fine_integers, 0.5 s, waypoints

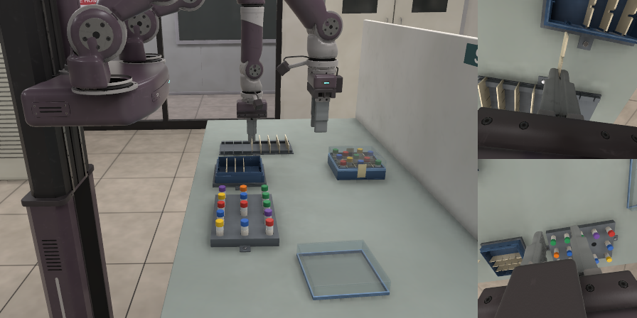R 525 -89 227, 0 0 -100, 0 -100 0, 36. L 379 263 83, 0 0 -100, -100 0 0, 1. Base. Camera 330 -1056 510, 0 94 -35, 100 -1 -1
52526,-8911,22744,31412,0,-9,3562,37908,26262,8343,22182,-22226,-23,104,0,0,0

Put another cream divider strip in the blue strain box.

52440,-8898,22770,31420,-1,14,3562,37584,14065,8143,22214,-22203,-88,4,64,16,7
